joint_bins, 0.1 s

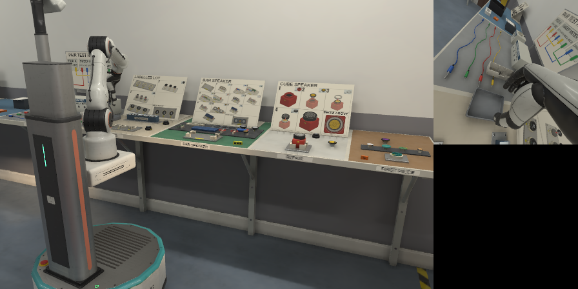R joints -30 17 90 17 60 -79, 541 406 116, 0 -2 -100, 22 98 -2, 78, tips 21 17 176, 30 116 178, 6 116 178, -18 117 173, -39 120 155. Torso joints 350. Base. Camera -1076 -1236 493, 85 45 -29, 47 -88 0

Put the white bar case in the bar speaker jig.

121 141 111 124 135 127 145 128 128 128 128 128 128 128 128 128 128 128 128 128 128 128 128 128 128 128
